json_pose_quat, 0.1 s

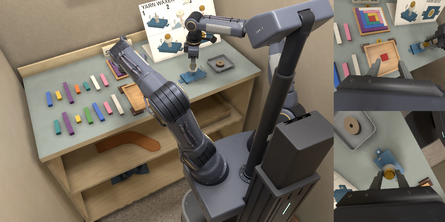R 507 6 932, 1 0 -100, -89 46 0, 39. L 448 285 1028, 47 -33 -82, -31 -93 20, 50. Camera -449 482 1742, 65 -22 -73, -37 -93 -5
{"right": {"position": [0.507, 0.006, 0.932], "rotation": [0.003, -0.520, 0.854, 0.000], "gripper": 0.039}, "left": {"position": [0.448, 0.285, 1.028], "rotation": [0.141, 0.945, -0.123, 0.268], "gripper": 0.050}}

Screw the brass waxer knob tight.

{"right": {"position": [0.507, 0.006, 0.931], "rotation": [0.003, -0.718, 0.696, -0.004]}, "left": {"position": [0.448, 0.286, 1.028]}}
